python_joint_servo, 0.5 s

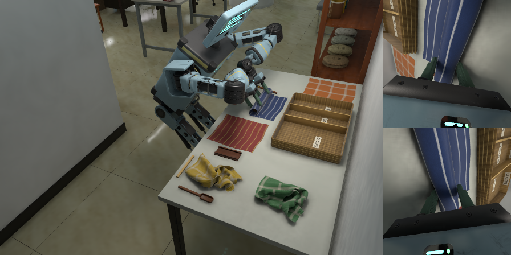R joints 132 19 -104 136 54 -96 28, 428 -57 833, 62 -2 -79, 79 0 62, 47. L joints 138 25 -110 140 53 -88 30, 430 86 833, 62 0 -79, -79 0 -62, 47. Torso joints 296. Base. Camera 863 -1525 1825, -41 69 -60, 88 47 -7
right.servo_j([2.303, 0.340, -1.811, 2.372, 0.939, -1.670, 0.493])
right.gripper.move(0.047)
left.servo_j([2.417, 0.428, -1.924, 2.442, 0.929, -1.543, 0.518])
left.gripper.move(0.047)
torso.move(0.296)
base.move(0.000, 0.000, 0.000)

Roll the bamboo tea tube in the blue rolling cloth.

right.servo_j([2.291, 0.414, -1.691, 2.220, 1.263, -1.547, 0.249])
right.gripper.move(0.043)
left.servo_j([2.441, 0.493, -1.844, 2.276, 1.295, -1.390, 0.246])
left.gripper.move(0.043)
